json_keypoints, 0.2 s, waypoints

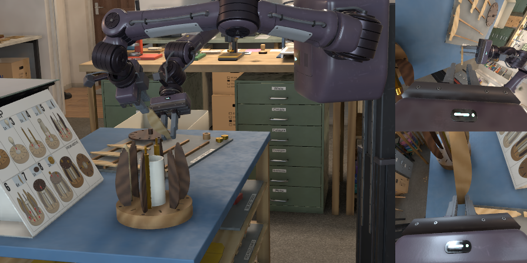R 497 -92 129, 16 68 -72, 91 -39 -17, 17. L 567 24 245, -39 -62 -68, -16 -68 72, 26. Base. Camera 668 1697 574, -14 -96 -24, -99 15 -4
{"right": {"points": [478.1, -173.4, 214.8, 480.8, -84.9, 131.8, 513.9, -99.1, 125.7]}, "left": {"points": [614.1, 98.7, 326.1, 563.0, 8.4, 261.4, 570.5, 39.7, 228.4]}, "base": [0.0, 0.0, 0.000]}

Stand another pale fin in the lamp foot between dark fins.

{"right": {"points": [478.1, -173.6, 214.8, 488.2, -88.3, 130.5, 506.4, -96.0, 127.1]}, "left": {"points": [611.5, 93.5, 321.7, 560.4, 3.3, 257.0, 567.9, 34.6, 223.9]}, "base": [0.0, 0.1, 0.000]}
